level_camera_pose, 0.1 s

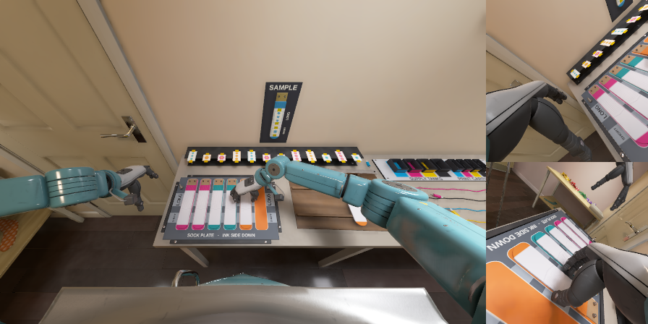R 9 606 307, 0 100 -2, -100 0 1, 46, tips 15 16 125, 21 77 126, 4 77 125. L -311 464 269, 0 100 0, 0 0 -100, 96, tips 15 12 123, 21 -106 124, 4 -106 125. Base. Head 0 50. Camera 627, 0 77 64, 100 0 0
R502651327500600498400500501046t500500500i500500500m500500500 L422616317500600500500500400096t500500500i500500500m500500500 B500500500 E500500

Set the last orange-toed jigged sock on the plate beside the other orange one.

R503649327500600498400500501050t500497500i500503500m500503500
